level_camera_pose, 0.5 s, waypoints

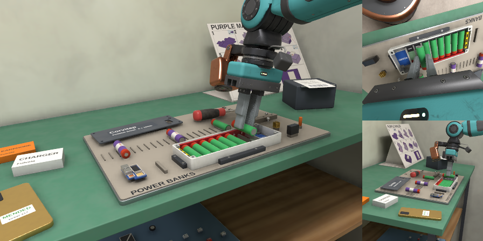R 124 198 555, -21 97 -11, -86 -24 -46, 16. Camera 1106, -2 32 95, 100 5 0
R531549389479597489414476454016

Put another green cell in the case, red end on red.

R531553389479597489414476454000
